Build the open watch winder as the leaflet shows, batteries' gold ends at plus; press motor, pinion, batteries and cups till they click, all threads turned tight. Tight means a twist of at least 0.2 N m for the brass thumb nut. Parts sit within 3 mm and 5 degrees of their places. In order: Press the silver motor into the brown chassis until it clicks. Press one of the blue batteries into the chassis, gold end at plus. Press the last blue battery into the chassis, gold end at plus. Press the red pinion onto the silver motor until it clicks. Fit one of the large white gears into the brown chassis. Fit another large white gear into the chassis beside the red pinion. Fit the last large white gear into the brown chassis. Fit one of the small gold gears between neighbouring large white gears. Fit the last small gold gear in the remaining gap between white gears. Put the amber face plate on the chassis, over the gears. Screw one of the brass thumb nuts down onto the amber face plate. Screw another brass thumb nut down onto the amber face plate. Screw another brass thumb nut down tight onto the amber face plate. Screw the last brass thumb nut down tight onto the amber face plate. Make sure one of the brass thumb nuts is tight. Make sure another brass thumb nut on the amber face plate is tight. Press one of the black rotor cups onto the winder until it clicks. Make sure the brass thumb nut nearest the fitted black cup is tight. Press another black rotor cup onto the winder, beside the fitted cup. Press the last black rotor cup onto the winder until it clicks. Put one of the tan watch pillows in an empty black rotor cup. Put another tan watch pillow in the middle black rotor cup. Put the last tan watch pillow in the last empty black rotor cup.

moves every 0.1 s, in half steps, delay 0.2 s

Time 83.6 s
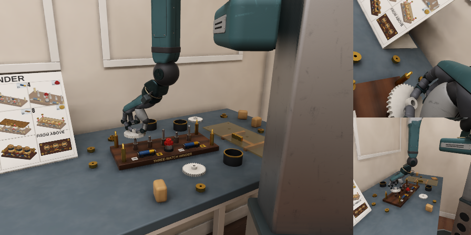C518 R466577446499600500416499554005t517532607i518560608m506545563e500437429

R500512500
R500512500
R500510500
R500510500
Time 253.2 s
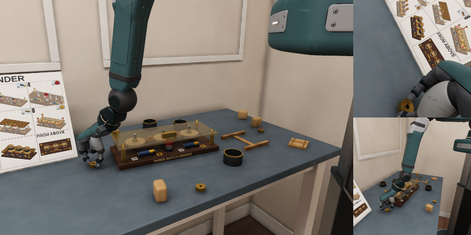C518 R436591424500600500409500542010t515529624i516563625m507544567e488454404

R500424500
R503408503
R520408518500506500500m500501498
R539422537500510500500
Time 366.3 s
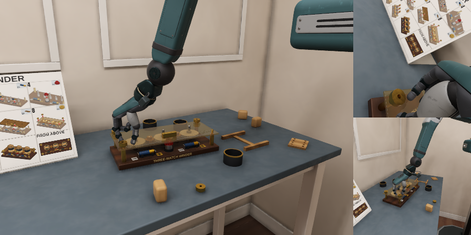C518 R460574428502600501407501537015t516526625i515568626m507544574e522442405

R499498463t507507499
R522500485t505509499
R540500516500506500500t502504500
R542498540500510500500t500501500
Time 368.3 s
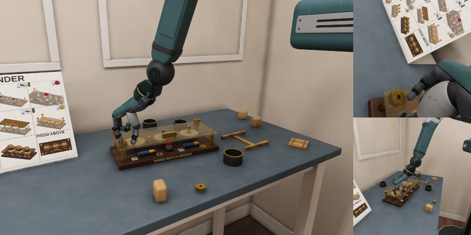C518 R460574428502600500407502537015t515526624i515568626m507544574e522443405

R498498462t506507500
R522500485t505509499
R541500517501506501500t502503500
R543498541500510500500t500501500
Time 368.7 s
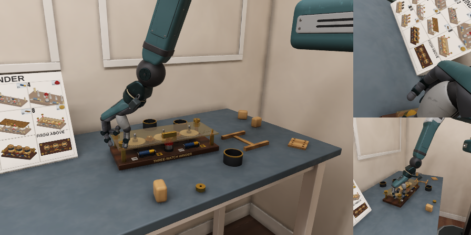C518 R457575420502600501405502532016t515525625i515568626m507544574e521442402

R522500546500510500500t499499500
R501502540500508500500
R475500512500500500500
R460500484500494500500
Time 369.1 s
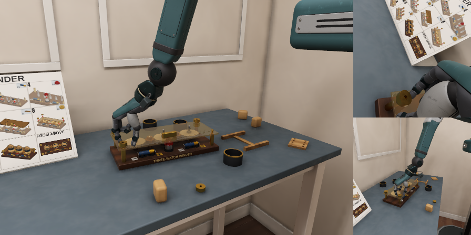C518 R463575428502600501407501538015t516526624i515569626m507544574e523441407

R462500461500490500500
R475498451500490500500
R498498462t506507500
R522500485t505509499
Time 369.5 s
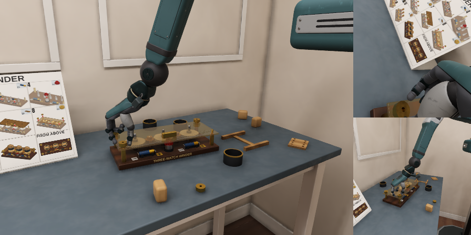C518 R457575424502600501406502534022t510519625i515568626m507544574e521443402

R541500517500506500500t502504500
R542498543500510500500t500501500
R522500546500510500500t499499500
R502502538
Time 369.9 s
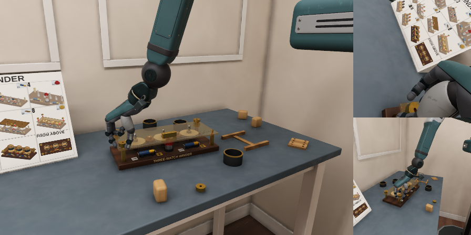C518 R461574423501600501406501535015t516527624i515571626m507544574e522440404

R475500512500500500500
R459500485500494500500
R462500461500490500500
R476498452500490500500
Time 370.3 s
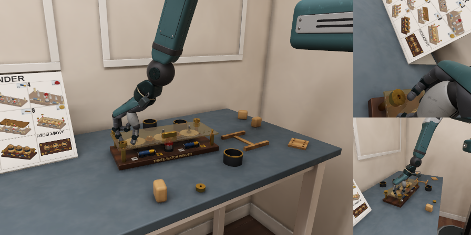C518 R460575428502600501407501537015t515526624i515568626m507544574e522443405

R501498482500498500500t507507500
R523500514500506500500t506509499
R525500521t503507499
hold
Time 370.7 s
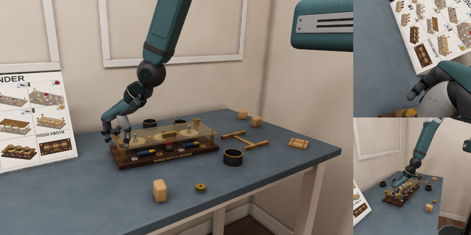C518 R457575422502600501406502533018t515522625i515568626m507544574e521442403

Rt500503500
Rt499502500
R504500501t498502500
R517500505501502501500
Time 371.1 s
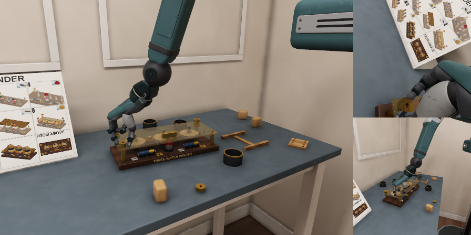C518 R460575424502600501406502535013t517527624i515568626m507544574e522442404

R527500512501504501500t498501499
R518500522500506500500t499498500
R499500527t499497500
R472500509500500500500
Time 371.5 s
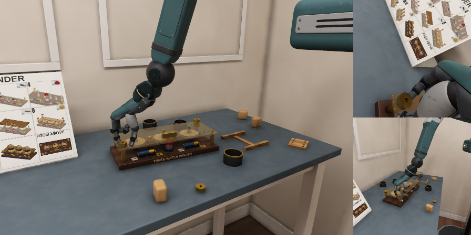C518 R463575426502600501407501537012t515529624i515569626m507544574e523441406

R457500484500494500500
R461500460500490500500t500499500
R476500450500490500500
R498498462t508507500
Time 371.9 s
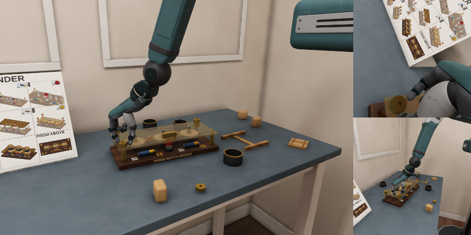C518 R458575427502600501406502535019t510522624i515568626m507544574e521443404

R522498485t507509499
R541500517500506500500t502504500
R543500541500510500500t500501500
R524500548500510500500t499499500
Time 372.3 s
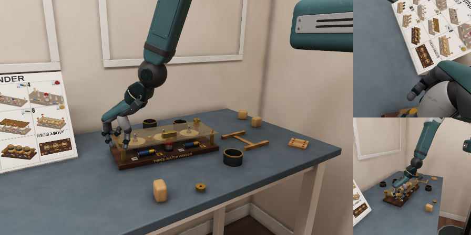C518 R459575421502600501405502532014t516526624i515568626m507544574e521441403

R501502540500508500500t499499500
R475500512500500500500t499499500
R460500484500494500500
R461500460500490500500
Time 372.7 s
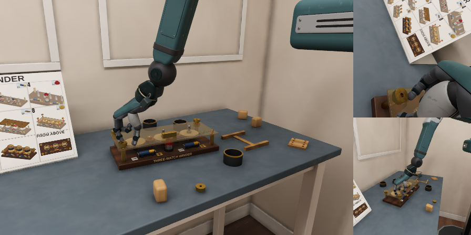C518 R462575429502600501408501538014t516526624i515568626m507544574e523442406

R475498451500490500500
R499498463t507507500
R522498485t505509499
R540500516500506500500t502504500
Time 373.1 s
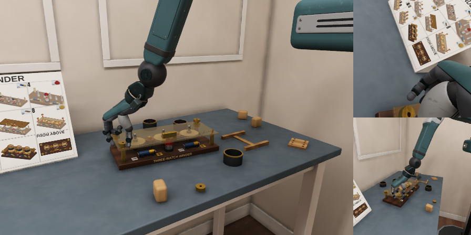C518 R456575421502600501405502532019t513521625i515568626m507544574e521442402

R543500541500510500500t500501500
R522500546500510500500t499499500
R501502540500508500500
R475500512500500500500
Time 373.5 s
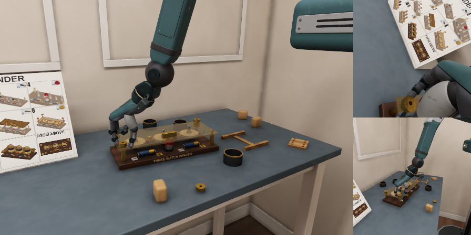C518 R463575426502600501407501536016t516527625i515572626m507544574e523441406

R460500484500494500500
R462500461500490500500
R475498451500490500500
R496498463t506507500
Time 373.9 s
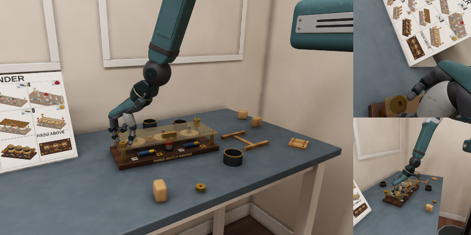C518 R458575426502600501407502535019t511521625i515568626m507544574e521443404

R522500485t505509499
R541500517500506500500t501503500
R543498541500510500500
R522500546500510500500t499499500
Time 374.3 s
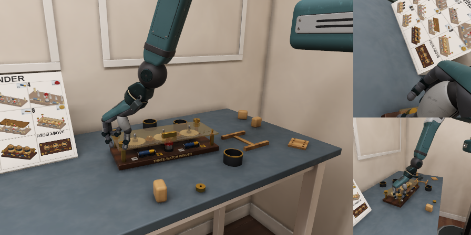C518 R459575421502600501405502533014t516526624i515568626m507544574e521441403

R502502538500506500500
R475500512500500500500i500497499
R459500485500494500500
R462500461500490500500
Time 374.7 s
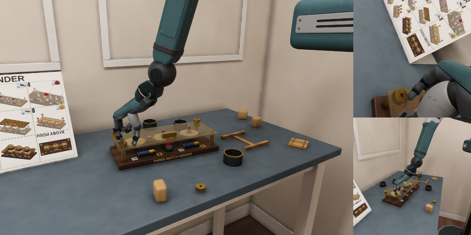C518 R463575428502600501407501538015t515526624i515568626m507544574e523441407

R476498450500490500500i500501501
R498498462t506507500
R521498487t505509499
R540500519500506500500t502503500
